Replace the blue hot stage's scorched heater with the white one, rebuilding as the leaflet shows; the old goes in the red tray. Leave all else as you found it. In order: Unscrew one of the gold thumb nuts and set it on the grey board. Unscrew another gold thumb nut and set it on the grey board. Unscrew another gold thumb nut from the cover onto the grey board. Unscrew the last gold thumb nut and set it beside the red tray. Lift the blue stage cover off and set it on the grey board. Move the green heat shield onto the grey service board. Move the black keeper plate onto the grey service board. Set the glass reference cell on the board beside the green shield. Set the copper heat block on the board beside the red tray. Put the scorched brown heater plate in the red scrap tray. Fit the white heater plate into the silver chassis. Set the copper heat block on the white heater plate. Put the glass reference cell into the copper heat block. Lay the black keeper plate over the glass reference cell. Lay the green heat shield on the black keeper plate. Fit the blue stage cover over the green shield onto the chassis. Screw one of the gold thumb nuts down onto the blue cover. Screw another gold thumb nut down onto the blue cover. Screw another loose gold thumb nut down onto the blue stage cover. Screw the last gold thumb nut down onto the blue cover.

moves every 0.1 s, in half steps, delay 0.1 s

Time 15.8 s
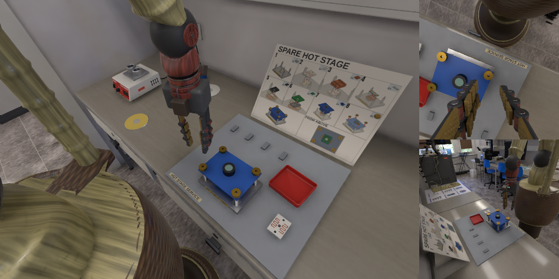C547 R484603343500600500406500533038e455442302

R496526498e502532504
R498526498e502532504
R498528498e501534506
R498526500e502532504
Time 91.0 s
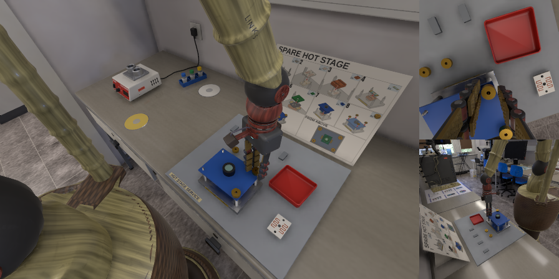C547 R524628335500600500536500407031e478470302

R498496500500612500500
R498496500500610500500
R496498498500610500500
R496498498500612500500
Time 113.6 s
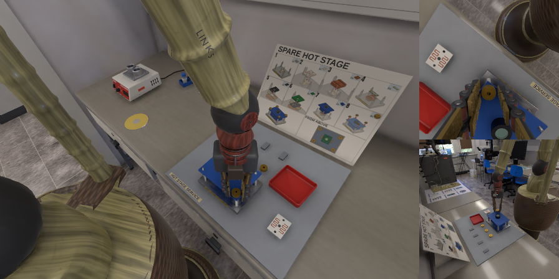C547 R508628319500600500400500508031e469465293

hold
R498496498502498500489
R498496498500494500500
R498498498500492500500
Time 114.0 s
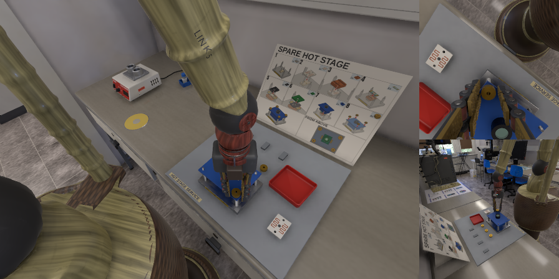C547 R508628318500600500400500507031e469465293

R498498500500486500500
R498496500500478500500
R498496500500464500500
R496496498500432500500
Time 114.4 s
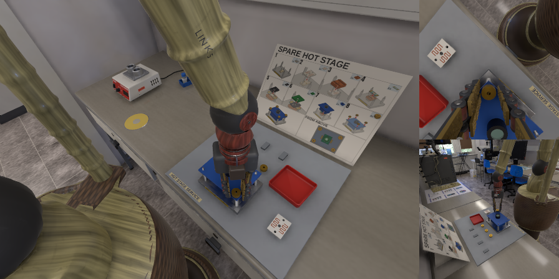C547 R508628319500600500400500493030e469465293

R498496498500400500500
R498496498500384500500
R498496498500382500500
R498496498500382500500
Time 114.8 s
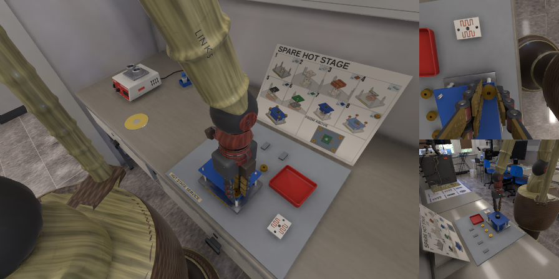C547 R508628319500600500431500427023e469465293

R498496498500382500500
R498496498500380500500
R498496498500380500500
R498496498500382500500
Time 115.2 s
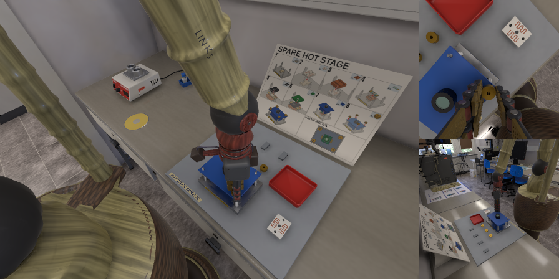C547 R508628318500600500514500401023e469465293

R498496498500382500500
R498496500500382500500
R498496500498380500500
R498496500500380500500
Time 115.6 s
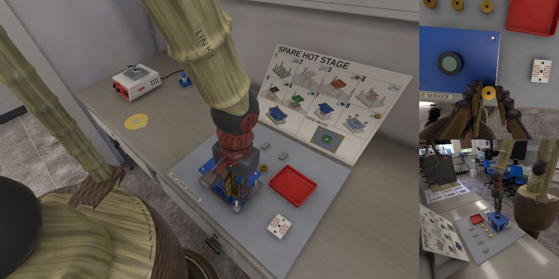C547 R508628318500600500585500448023e469465293

R498496500500382500500
R496496500500382500500
R496496500500382500500
R496496498500382500500
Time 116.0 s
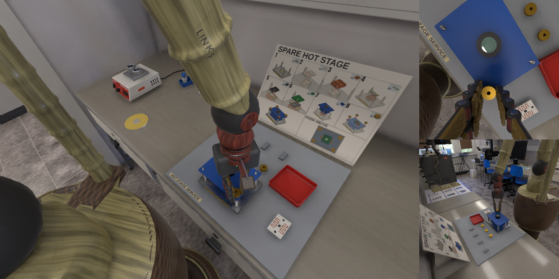C547 R508628319500600500594500534023e469465293

R496496498500380500500
R496496498500380500500
R496496498500382500500
R496496498500382500500
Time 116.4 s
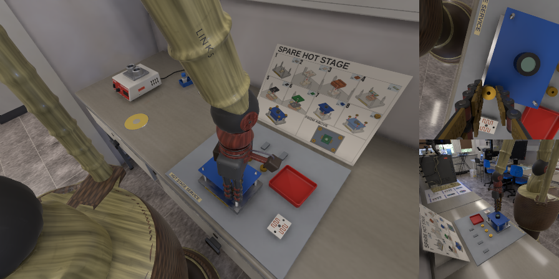C547 R508628319500600500532500595023e469465293

R496496498500390500500
R496496498500430500500
hold
hold
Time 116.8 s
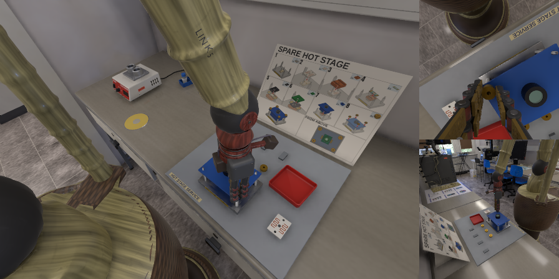C547 R508628319500600500469500595023e469464293

R496496498500500500500
hold
hold
R498496498500504500508
R498496498500508500500
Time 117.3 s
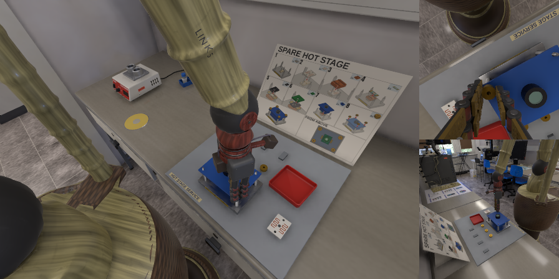C547 R508628319500600500469500595023e469464293

R498496498500524500500
R498496498500544500500
R498496498500576500500
R500498500500602500500
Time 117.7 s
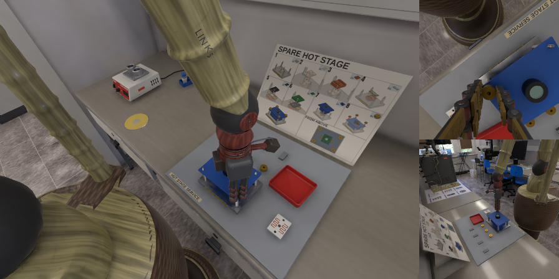C547 R508628319500600500486500599027e469464293

R500498500500614500500
R498498500500616500500
R498496498500616500500
R498496498500616500500
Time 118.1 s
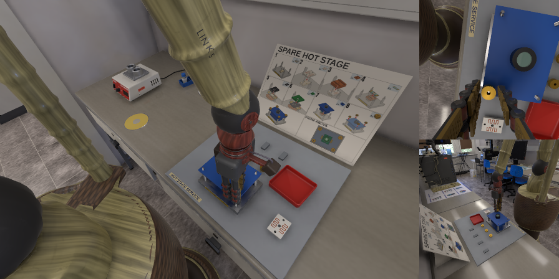C547 R508628319500600500563500578031e469465293

R498496498500616500500
R498498498500614500500
R498498498500614500500
R496496498500616500500
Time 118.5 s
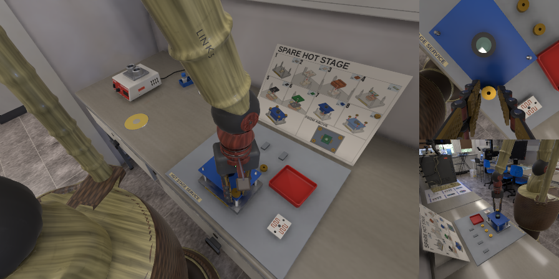C547 R508628319500600500600500503031e469465293

R496496498500616500500
R498496498500616500500
R498498498500616500500
R498498500500616500500
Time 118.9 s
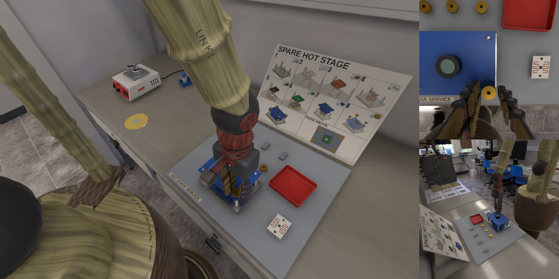C547 R508628318500600500566500425031e469464293

R496496500500616500500
R496496498500616500500
R496496498500616500500
R496498498500616500500
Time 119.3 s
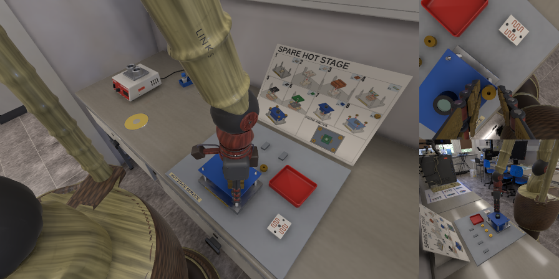C547 R508628318500600500485500401031e469464293

R498498500500614500500
R498498500500606500500
R498496500500568500500
hold
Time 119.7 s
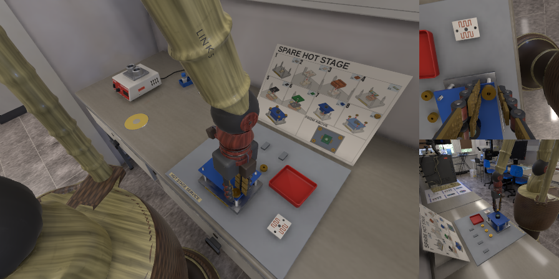C547 R508628318500600500416500445031e469465293

R498496500500504498500
hold
hold
R496498498500496500489
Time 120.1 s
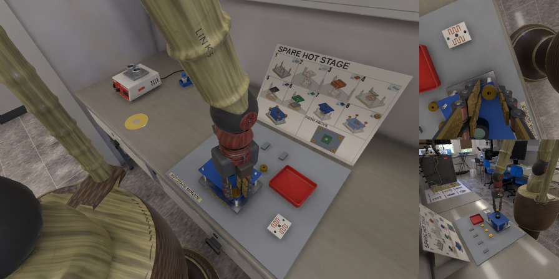C547 R508628319500600500411500455031e469464294

R496498498500494500500
R498496498500492500500
R498496498500488500500
R498496498500478500500
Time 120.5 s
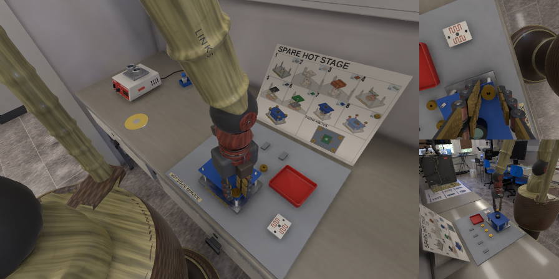C547 R508628319500600500412500452031e469464294

R498498498500464500500
R496498498500432500500
R496498498500400500500
R496498498500386500500
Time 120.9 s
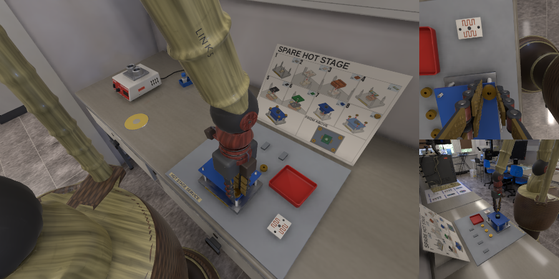C547 R508628319500600500431500427023e469464293

R498498498500384500500
R498498498500384500500
R498498498500384500500
R498498498498384500500
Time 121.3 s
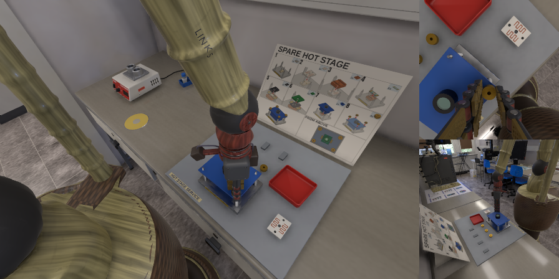C547 R508628319500600500511500401023e469464293

R498498498498384500500
R498498498500384500500
R498498498500384500500
R498498498498384500500
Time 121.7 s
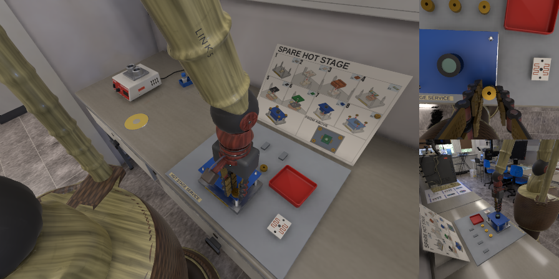C547 R508628319500600500583500444023e469464293

R498498498498384500500
R498496498500384500500
R498496498500384500500
R498496498500384500500
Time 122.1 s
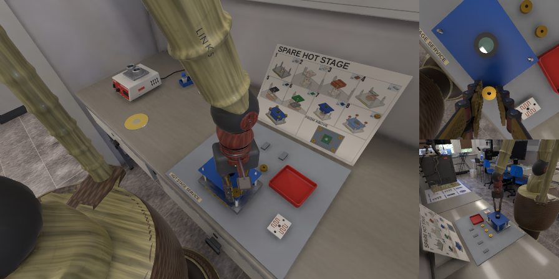C547 R508627319500600500596500527023e469464293

R498496500500382498500
R498494500500384498500
R498494500500384500500
R498494500500384500500
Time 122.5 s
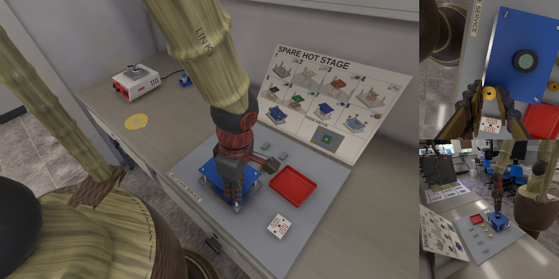C547 R508627319500600500541500591023e469464293

R498494498500392500500
R498496498500432500500
R498496500500476500500
hold
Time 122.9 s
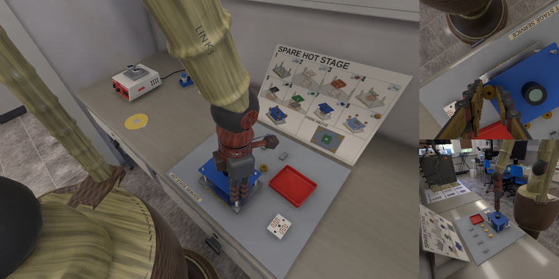C547 R508627319500600500470500595023e469464293

hold
R498484500502508498500
R500470500500518500500
R512470505500528500500
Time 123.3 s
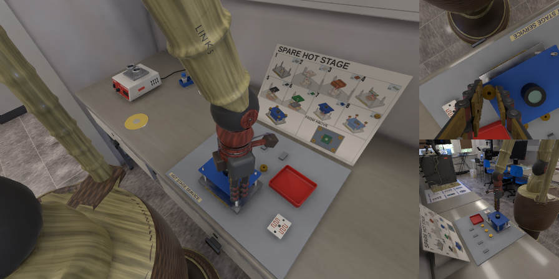C547 R508626319500600500470500596023e468463293

R523478512500534500500
R544488524500536500500
R563494533500538500500
R579498541500538500500
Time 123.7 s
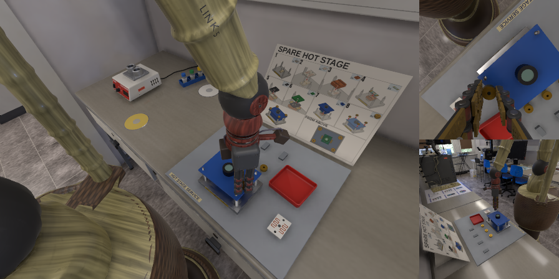C547 R513622322500600500494500600023e469463293

R586496547500538498500
R586496547500538498500
R586496547502538496500
R588496546502538496500
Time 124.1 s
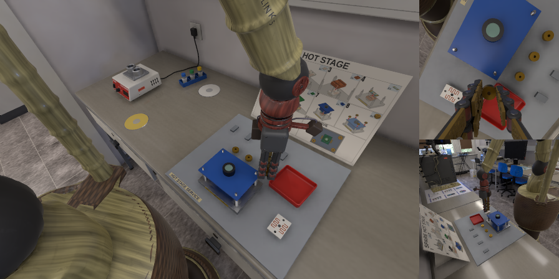C547 R532622332499600499523501597023e480468299

R588496546502536498500
R585506545500536498500
R579518543500538498500
R565534536500538498500
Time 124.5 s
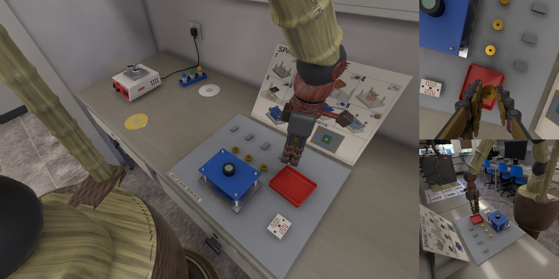C547 R552623343500600500549500587023e491476305

R550546526502538498500
R531564517502538498500
R519574510502536496500
R508568503500530498500
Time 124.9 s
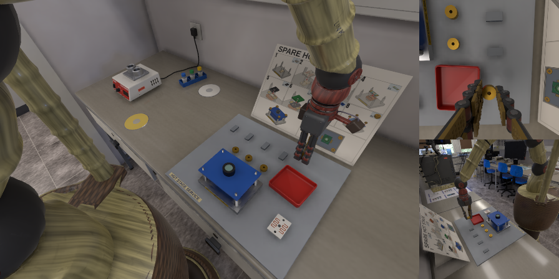C547 R564633350499600500572501569023e501489311

R498552500500520498500
R496534498500510498500
R494520498
R498506498
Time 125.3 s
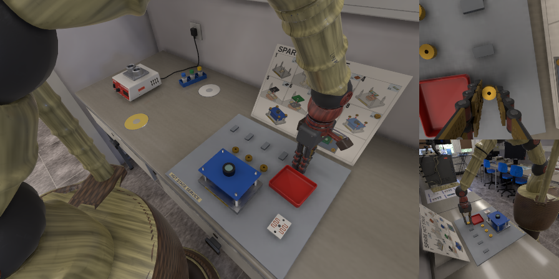C547 R565646350500600500582500557023e506497314

hold
hold
R498498498500500500525
hold
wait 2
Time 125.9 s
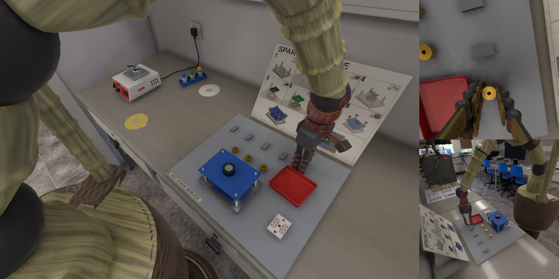C547 R565647350500600500582500557023e506498314

hold
hold
hold
hold
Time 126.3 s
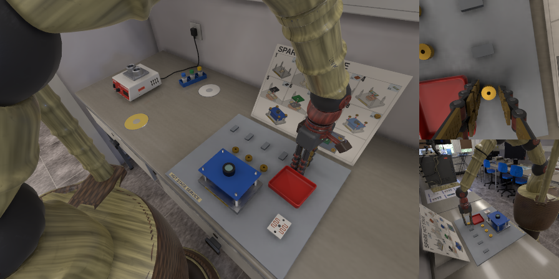C547 R565648350500600500582500557037e506498314

hold
hold
R498484500
R498460500
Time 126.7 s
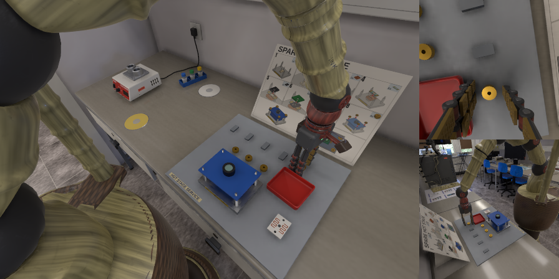C547 R565647350500600500582500557048e506498314

R496430498
R488408497
R474406494
R459418491
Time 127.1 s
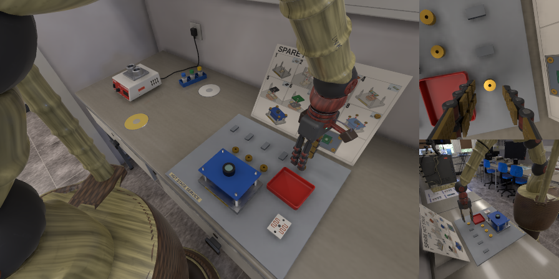C547 R564635350500600500582500557048e501489311

R441438489500498502500
R421456485500492502500
R405474482500488500500
R395486481500488500500
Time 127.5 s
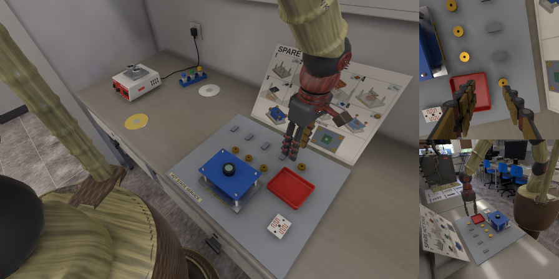C547 R552621348500600500581500559048e490477307

R391494479500490502500
R391496479500490502500
R391498479500490502500
R391498479500490502500
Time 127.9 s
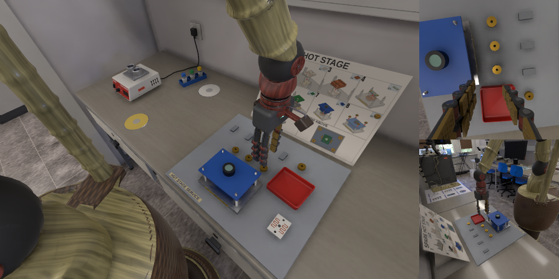C547 R529620343501600501576499565048e477468303

R401498482498490502500
R419498485500492502500
R443510489500494502500
R466524493
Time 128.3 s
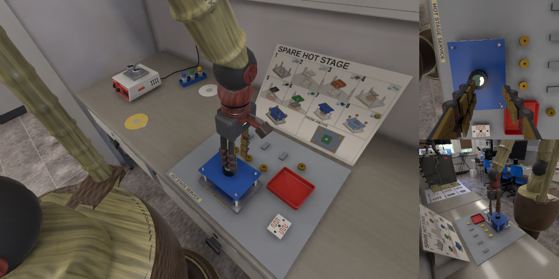C547 R509620339501600500571499570048e465463300

R482530496
R492532497
R496524498
hold
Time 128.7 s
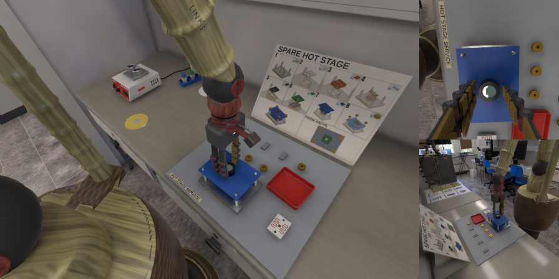C547 R504626338500600500570500571048e467466303

hold
hold
hold
R500498500500500500481
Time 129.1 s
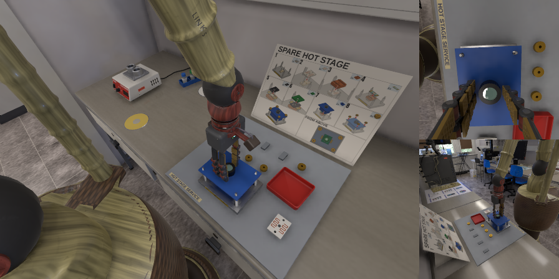C547 R504628338500600500570500571048e467467303

hold
hold
R496496498
hold
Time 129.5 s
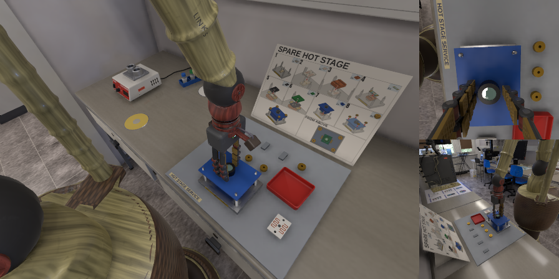C547 R504628338500600500570500571046e468467304

hold
hold
hold
hold
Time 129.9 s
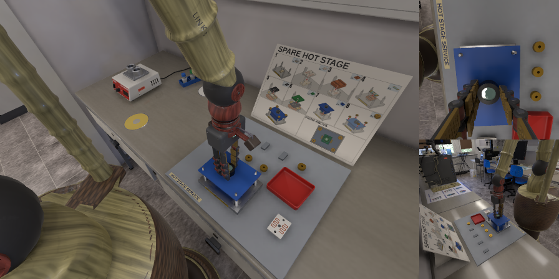C547 R504628338500600500570500571036e468467304

R496498498500500500504
R498490498
R498476500
R498452500
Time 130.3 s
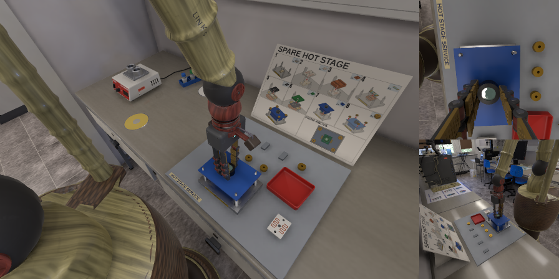C547 R504627338500600500570500571036e467467303

R498430500
R498420500
R498424500
R498440506500506500500
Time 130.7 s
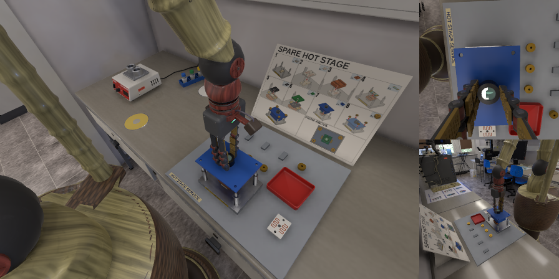C547 R504613338500600500570500571036e460460297

R495462512500514500500
R486478525500530500500
R475488540500550500500
R467492553500566500500
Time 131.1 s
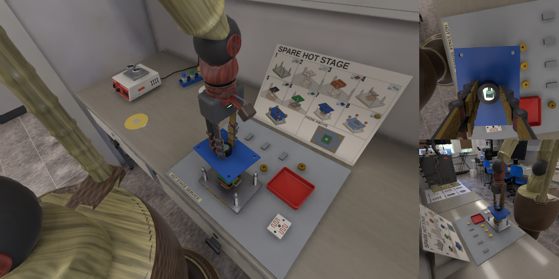C547 R502607342500600500581500558036e456457294

R463496561502574500500
R461494563502578500500
R461494561502578500500
R463496559502578500500
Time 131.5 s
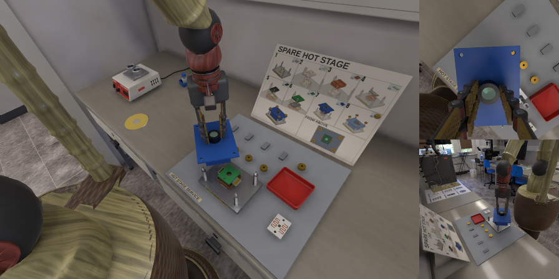C547 R494607356500600499600500505036e454458300

R465498557502580500500
R470502552502580500500
R474508542502578500500
R477520536502562500500
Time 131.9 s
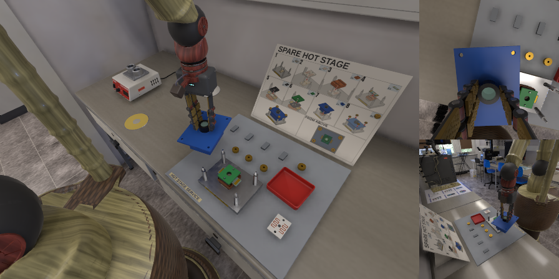C547 R487608368501600500585499448036e453460307

R477534532502534500500
R482552527502512500500
R489570517
R494574505
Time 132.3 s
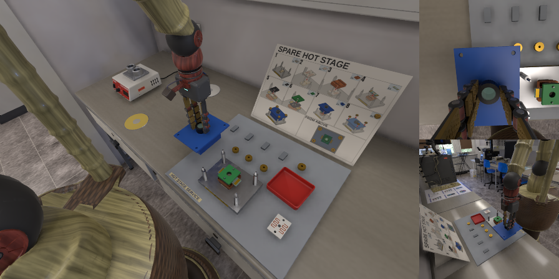C547 R483618374500600500571500430036e454465316

R496562500
R498542498
R498524496
R498508498500500500500
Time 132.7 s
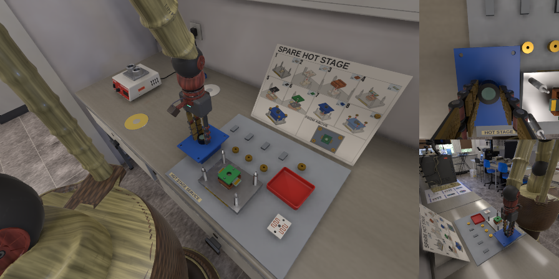C547 R483632375500600500571500430036e458473324

hold
hold
R498494500
hold
hold
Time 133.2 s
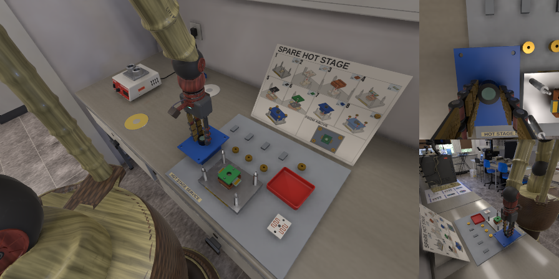C547 R483632375500600500571500430036e459474325

hold
R498498498500500500522
hold
hold
hold
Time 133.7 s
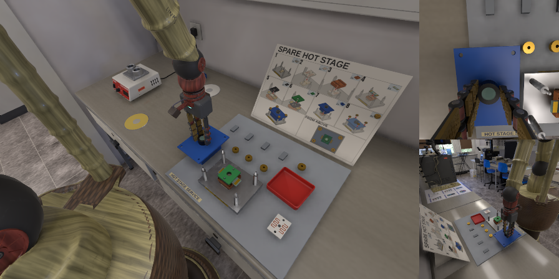C547 R483632375500600500571500430036e459474325

hold
hold
hold
R496480498
